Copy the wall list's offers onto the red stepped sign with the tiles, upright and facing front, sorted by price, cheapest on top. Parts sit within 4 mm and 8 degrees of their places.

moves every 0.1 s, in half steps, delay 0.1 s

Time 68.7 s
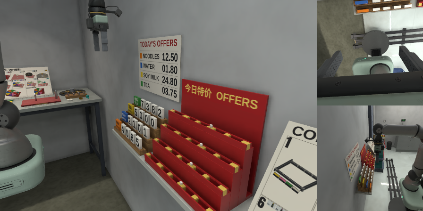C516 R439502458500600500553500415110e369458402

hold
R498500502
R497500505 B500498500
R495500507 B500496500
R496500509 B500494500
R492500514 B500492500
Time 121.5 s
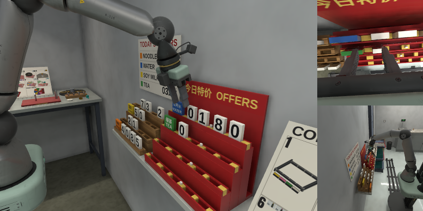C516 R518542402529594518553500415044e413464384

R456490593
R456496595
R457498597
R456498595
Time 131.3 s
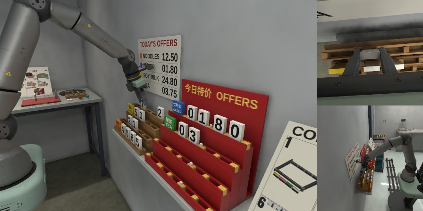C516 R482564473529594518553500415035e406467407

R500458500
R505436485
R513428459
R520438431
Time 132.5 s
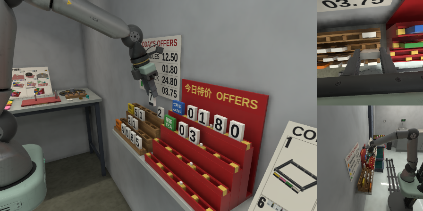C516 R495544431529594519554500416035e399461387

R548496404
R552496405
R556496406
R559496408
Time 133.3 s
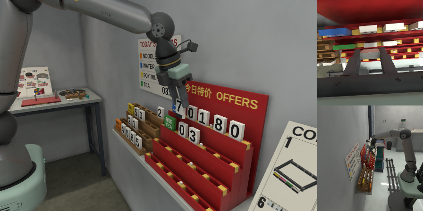C516 R522542387529594518554500416035e419467382

R567516419
R555534433
R539554456
R520558476
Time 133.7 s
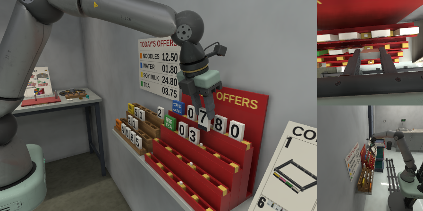C516 R534546372528594518554500416035e430472379

R506546491
R500528498
R498512500
R500504500
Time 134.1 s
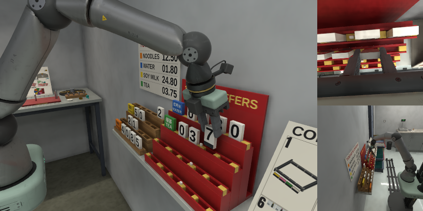C516 R537556369529594518554500416035e435475378

hold
hold
R500508500
R498516500
R498524500
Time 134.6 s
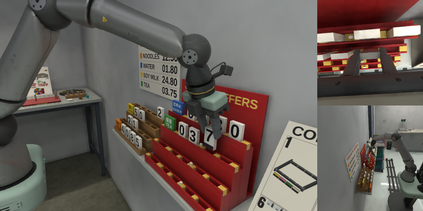C516 R537557369529594518553500415035e435475378

R500526500
R502522500
R500516500
hold
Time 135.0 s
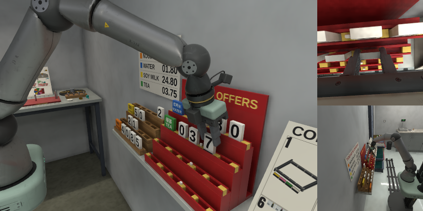C516 R537563369529594518553500415035e437477377

R500502500e503502508
hold
hold
R500502500500500500510
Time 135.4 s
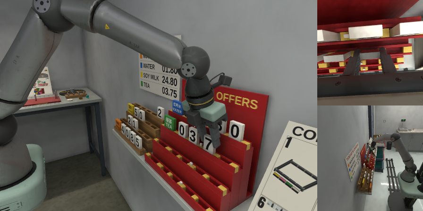C516 R537563369529594518553500415035e437477378

R500502500500500500509
hold
hold
R500494500
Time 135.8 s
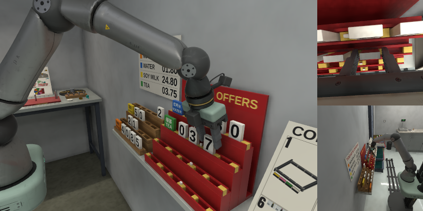C516 R537564369529594518553500415044e437477378

R500474500
R500448500
R498422502
R492412510
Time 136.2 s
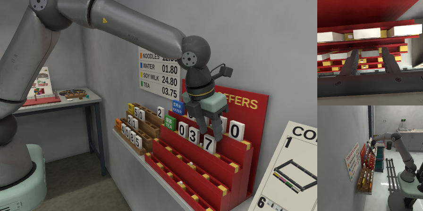C516 R537555369529594518553500415044e435475378

R468434534
R445466557
R433498569
R431520567
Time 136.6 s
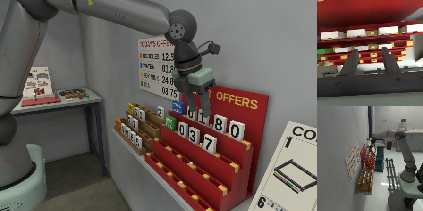C516 R526544380529594518553500415044e422468381

R431532569
R431534569
R433536569
R431536569
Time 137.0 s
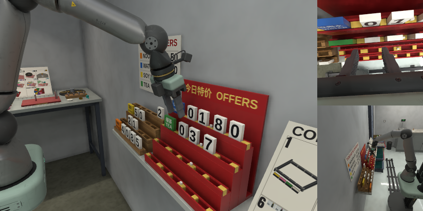C516 R511552395529594518553500415044e409463383

R431536567
R431536567
R433536569
R435538567
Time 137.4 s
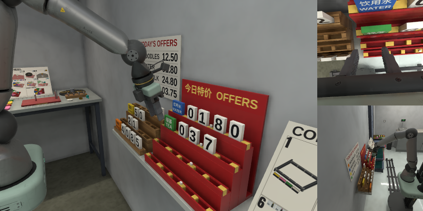C516 R495560411529594518553500415044e401461383

R436546564
R440556560
R454572547
R467582532
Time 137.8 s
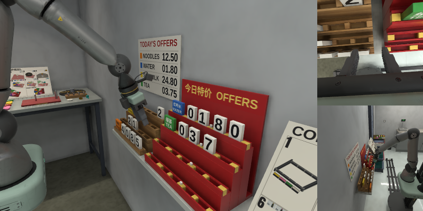C516 R483570422529594518553500416044e398460385

R483582517
R495572505
R500554498
R500536498
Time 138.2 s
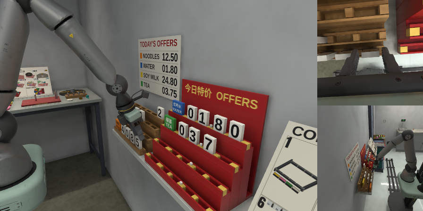C516 R480588425529594518553500415044e409464392

R500518500
hold
hold
hold
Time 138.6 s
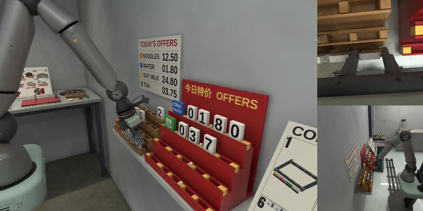C516 R480591425529594518553500415044e411465393

R500500500500500500482
hold
hold
hold
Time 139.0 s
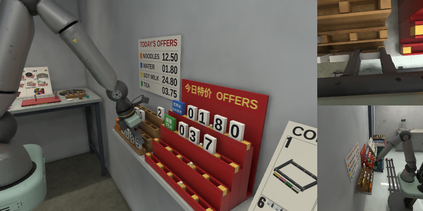C516 R480591425529594518553500415035e411465393

R500496500
R500474500
R502448498
R509428482
R520418464
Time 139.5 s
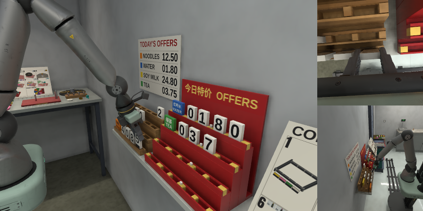C516 R480585425529594518553500415035e406463391

R530426442
R539440426
R544452419
R546458416
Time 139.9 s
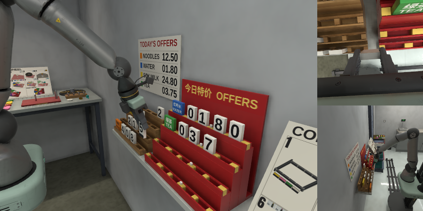C516 R487569413529594518553500415035e399460383

R550462416
R554466419
R559466422
R564464425
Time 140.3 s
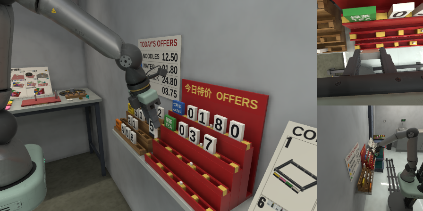C516 R500559393529594518554500416035e404461380

R569464431
R573464434
R576466437e563524501
R578466439
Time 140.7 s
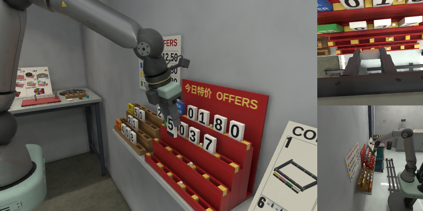C516 R515551377529594518553500416035e416465380

R581468445
R583472444
R584488446
R580508449
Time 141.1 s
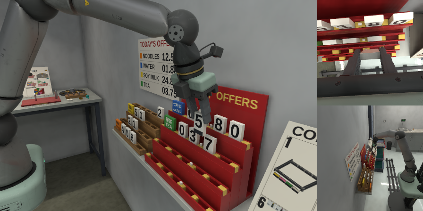C516 R531544366528594518554500416035e429471378

R557534465
R527556483
R507552495
R502538498
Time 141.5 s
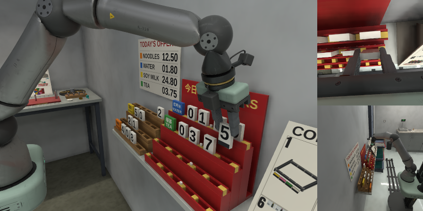C516 R544551359529594518554500416035e442480374

R500520500
R500506500
hold
hold
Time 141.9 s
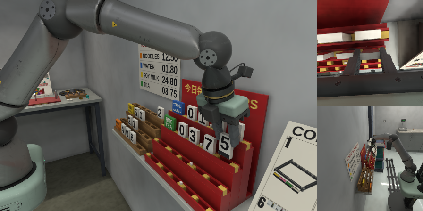C516 R544556358529594518553500415035e443481374

R498508500
R498516500
R500524500
R500528500
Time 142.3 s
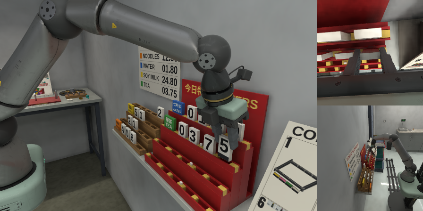C516 R544559358529594518553500415035e443481374

R500522500
R500514500
R500508500
hold
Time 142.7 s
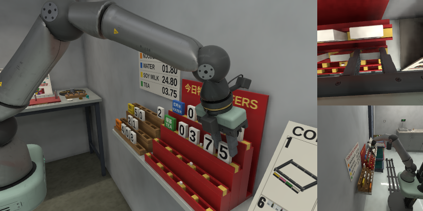C516 R544563358529594518553500415035e444482374

hold
R500502502500500500510
R500502502500500500509
hold
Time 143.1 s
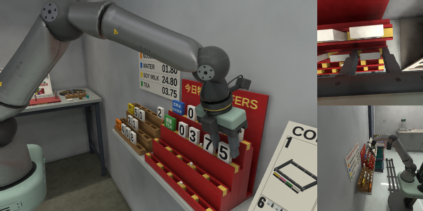C516 R544563358529594518553500415045e444482374

hold
R500484500
R500458500
R496432503
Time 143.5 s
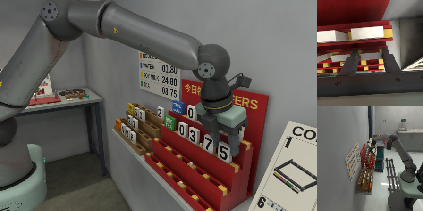C516 R544559358529594518553500415044e443481374

R492414510
R475422531
R454450559
R439482578500500502522
